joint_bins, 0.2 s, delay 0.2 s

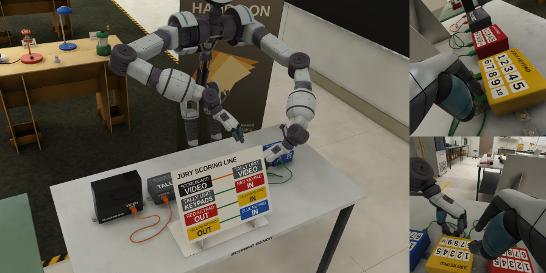R joints 106 63 -117 122 29 -39 108, 658 -180 200, 18 45 -88, 98 -13 13, 11, tips 21 36 153, 23 80 155, 9 54 93. L joints 92 13 -111 54 -40 52 118, 760 -74 49, -20 -3 -98, -10 99 -1, 8, tips 20 -42 153, 30 -71 155, 6 -69 155. Torso joints 557. Base. Camera 1856 -1100 1268, -70 42 -58, 48 88 6

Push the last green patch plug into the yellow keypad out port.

128 128 128 128 128 128 128 23 128 128 128 128 128 128 128 128 128 129 129 127 132 127 126 129 0 128 128 128 128 128 128 128 128 128 128 128 128 128
